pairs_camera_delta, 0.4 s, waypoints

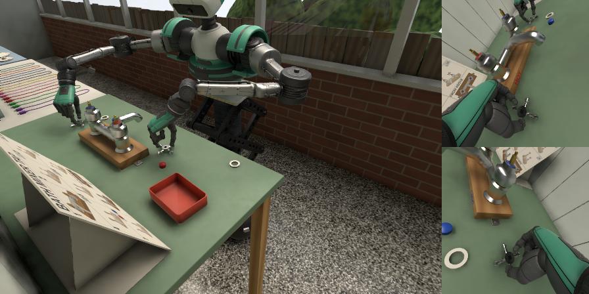R -600 -117 1098, 4 82 57, 6 57 -82, 19, tips 15 23 125, 15 70 125, 7 44 65, -10 42 59, -21 41 53. L -195 -12 909, 5 83 56, 100 -8 3, 20, tips 15 -22 124, 15 -70 126, 6 -44 65, -10 -42 58, -22 -41 53. Base. Camera 1380, -4 -82 -56

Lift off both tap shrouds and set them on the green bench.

R: position x=-1 y=-9 z=-6 rotation rx=+0.0 ry=+0.1 rz=+0.0 grip=+5 thumb thumb_x=+0 thumb_y=-4 thumb_z=+0 index index_x=+0 index_y=+4 index_z=+0 middle middle_x=+0 middle_y=-1 middle_z=+8 ring ring_x=+0 ring_y=+0 ring_z=+3 little little_x=+1 little_y=-3 little_z=+4 | L: position x=+0 y=-13 z=-9 grip=+5 thumb thumb_x=+0 thumb_y=+3 thumb_z=+0 index index_x=+0 index_y=-5 index_z=+0 middle middle_x=+0 middle_y=+1 middle_z=+8 ring ring_x=+0 ring_y=+3 ring_z=+5 little little_x=+1 little_y=+2 little_z=+4 | base forward=+0 left=+0 turn_left=+0.0
